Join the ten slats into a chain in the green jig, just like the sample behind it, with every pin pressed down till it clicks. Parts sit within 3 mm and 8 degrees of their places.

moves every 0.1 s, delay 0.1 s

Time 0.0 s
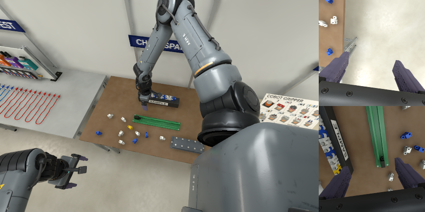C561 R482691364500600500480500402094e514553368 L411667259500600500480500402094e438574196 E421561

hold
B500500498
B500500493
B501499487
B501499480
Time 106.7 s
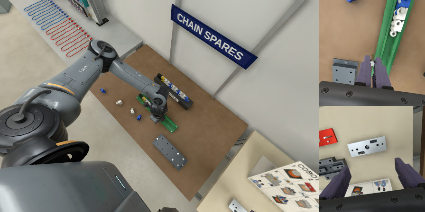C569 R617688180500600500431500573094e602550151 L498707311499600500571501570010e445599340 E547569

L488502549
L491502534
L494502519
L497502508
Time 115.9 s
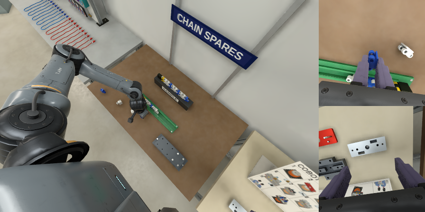C569 R617688180500600500431500573094e602550151 L473714317500600500432500573018e415601337 E547569

L530500503500543500500e531501506
L530500503500543500500
L530500503500543500500
L529500502500543500500
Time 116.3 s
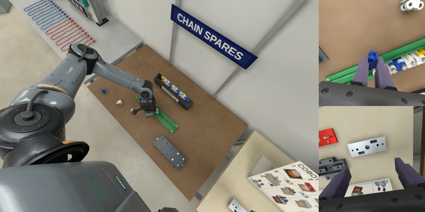C569 R617688180500600500431500573094e602550151 L487714319500600500491500600018e428602339 E547569

L529499502500542500500
L528500503500540500500e531496501
L523503502500533500500e527496500
L517505502501524500500
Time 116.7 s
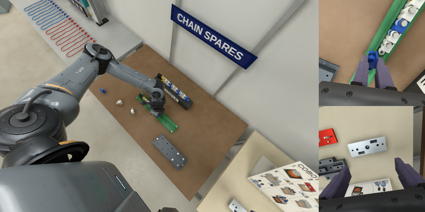C569 R617688180500600500431500573094e602550151 L499714320500600499552501585018e442602340 E547569

L509508501501513500500
L503508500500505499500
L500505500
hold
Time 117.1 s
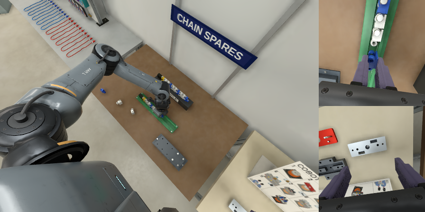C569 R617688180500600500431500573094e602550151 L504717320500600500571500571018e447602339 E547569

L500500500500500500500
hold
L500501499
L501506500
L501511500
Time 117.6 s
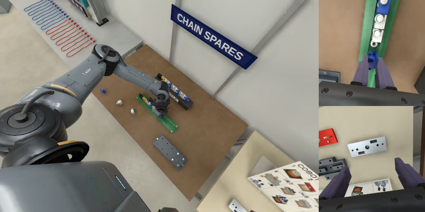C569 R617688180500600500431500573094e602550151 L504717320500600500571500570018e447603339 E547569

L499512501
L497510503
L494506507
L491502509
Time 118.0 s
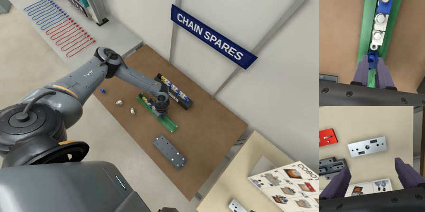C569 R617688180500600500431500573094e602550151 L504722321500600500571500570018e448605338 E547569

L491500509
L493500507
L496500504
L498500502500500501512
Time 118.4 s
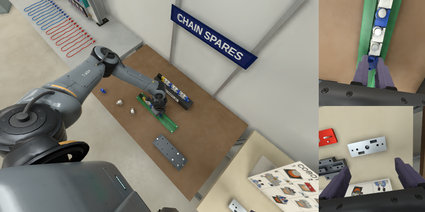C569 R617688180500600500431500573094e602550151 L500722324500600500571500570018e445604338 E547569

hold
hold
hold
hold
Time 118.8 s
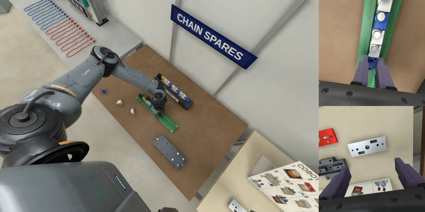C569 R617688180500600500431500573094e602550151 L500722325499600500571500570018e445604338 E547569

hold
hold
hold
L500493500
L500487499
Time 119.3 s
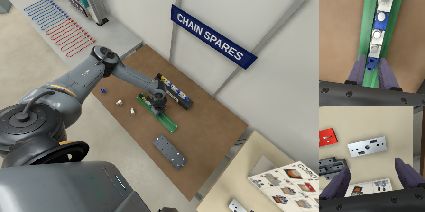C569 R617688180500600500431500573094e602550151 L500722325499600500571501570030e445604338 E547569

L503485495
L506487487
L513492471e514501498
L519498456e525508493
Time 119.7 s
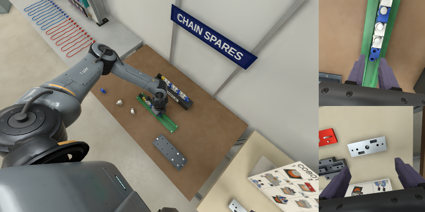C569 R617688180500600500431500573094e602550151 L502716321500600500571500571030e444602339 E547569

L525500444e533515487
L527500438e538518482
L528500437e541519477
L528500437e542519472
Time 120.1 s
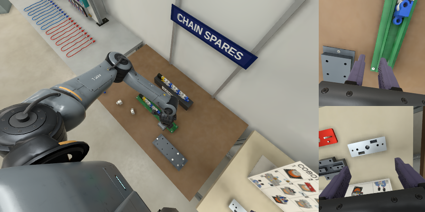C569 R617688180500600500431500573094e602550151 L513716296500600500571500570030e458607334 E547569

L528501436e543518467
L528501437e542516463
L525501443e537514463
L522502451e531512465
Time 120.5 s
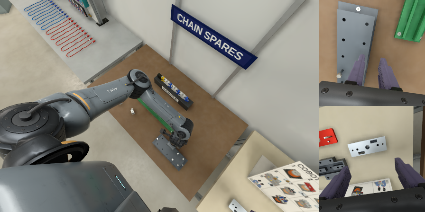C569 R617688180500600500431500573094e602550151 L525716268500600500571500570030e477616320 E547569

L515502466e520508474
L508501481e511503485
L503501493
L501501498
